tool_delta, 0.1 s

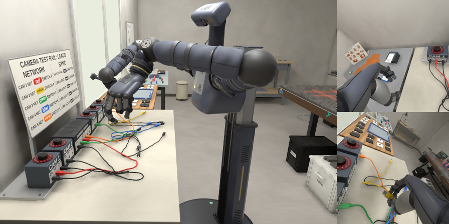R -273 396 1288, -6 100 3, 46 0 89, 9, tips 16 37 123, 23 61 125, 6 60 124, -10 43 56, -22 42 51. L -142 246 704, -5 100 5, 67 0 74, 34, tips 15 -23 124, 24 -71 125, 7 -72 125, -10 -40 66, -22 -39 60. Base. Camera 544, 0 31 95, 100 -1 0

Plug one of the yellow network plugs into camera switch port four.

R484450510502500478491t501521491i499487495m499490495r500500500l500500500 L500500500500500500499t500500500i500500500r500500500l500500500 B500500500
